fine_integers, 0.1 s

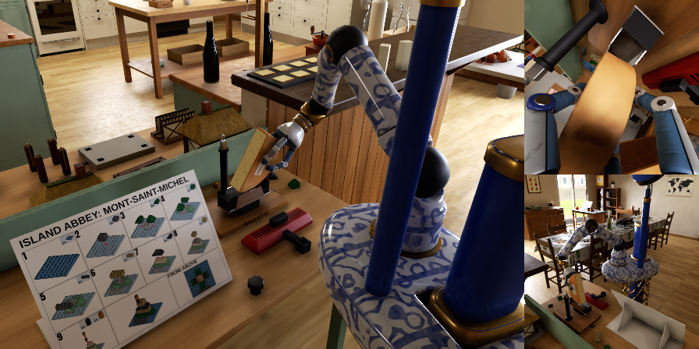R 499 184 959, -21 80 -57, -92 -36 -18, 45, tips 0 -46 147, 20 13 144, -18 13 145. Base. Camera -546 583 1573, 81 -30 -51, -34 -94 2
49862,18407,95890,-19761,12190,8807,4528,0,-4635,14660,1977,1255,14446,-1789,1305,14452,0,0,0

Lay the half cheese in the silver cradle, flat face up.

49490,18201,95665,-19727,12142,8781,3035,0,-1923,13947,1718,-354,13986,-1670,-371,13994,12,0,0
